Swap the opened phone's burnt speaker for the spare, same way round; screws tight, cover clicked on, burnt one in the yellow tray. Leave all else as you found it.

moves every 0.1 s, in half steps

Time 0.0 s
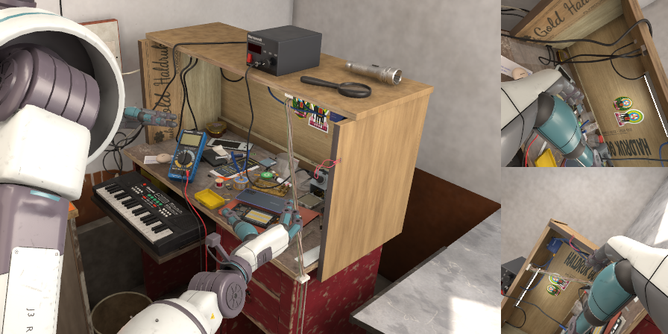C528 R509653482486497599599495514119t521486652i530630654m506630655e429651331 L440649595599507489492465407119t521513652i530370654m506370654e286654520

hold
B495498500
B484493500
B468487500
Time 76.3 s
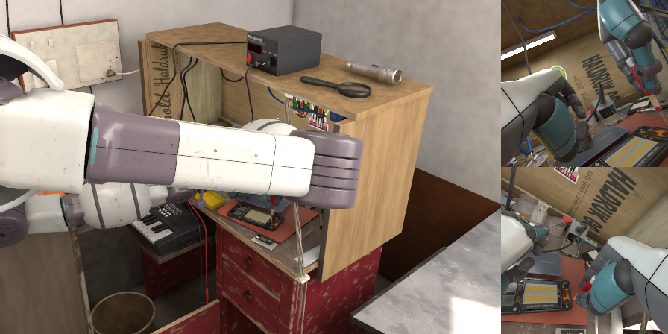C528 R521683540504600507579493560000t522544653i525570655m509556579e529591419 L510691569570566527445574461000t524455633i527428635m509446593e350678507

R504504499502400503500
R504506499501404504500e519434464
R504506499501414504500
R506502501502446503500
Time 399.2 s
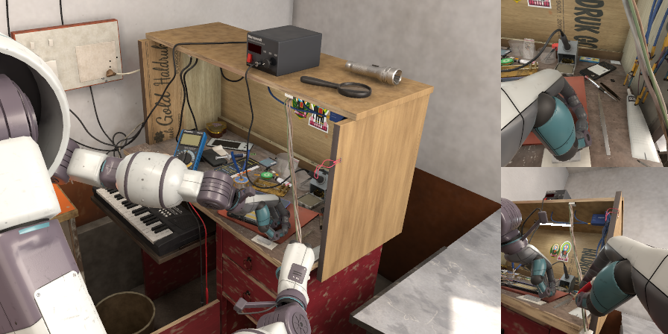C528 R531691490508550586536418545000t522543653i525570655m509556579e464661337 L527707531553581474452502412000t524451633i528434635m509446585e373655543

L498502501
L497502502
hold
L498502501
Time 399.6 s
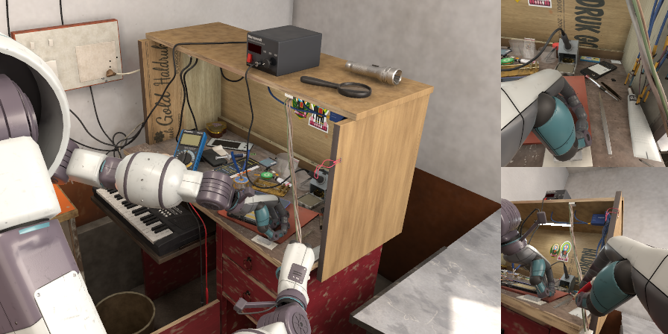C528 R531691490508550586536418545000t522543653i525570655m509556579e464661337 L527707531552581474452502412000t524451633i528434635m509446585e372655543

L498502501
hold
L498502501
L498502501
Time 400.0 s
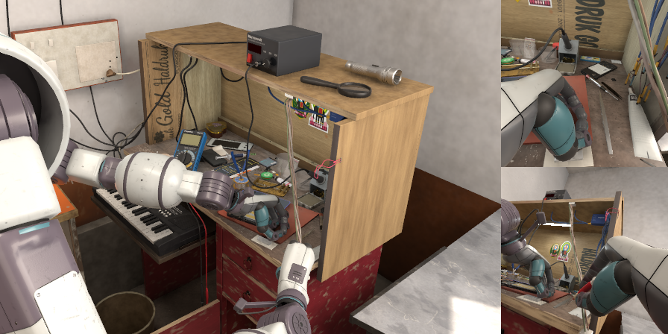C528 R531691490508550586536418545000t522543653i525570655m509556579e464661337 L526707532553581474452503412000t524451633i528434635m509446585e372655543

L497504502
L500500500
L502500499t500499500
Rt500509497
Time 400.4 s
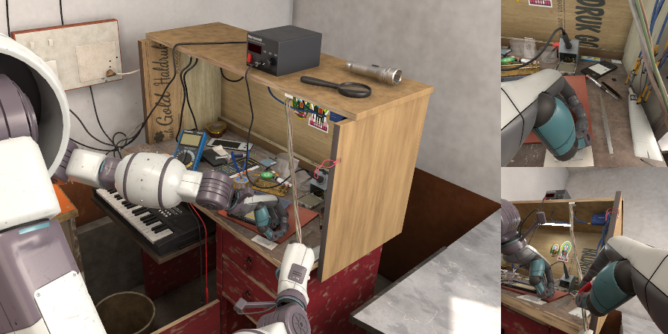C528 R531691490508550586536418545000t522543653i525570655m509556579e464661337 L526707532552581474452502412000t524451633i528434635m509446585e372655543

hold
hold
hold
L500500500
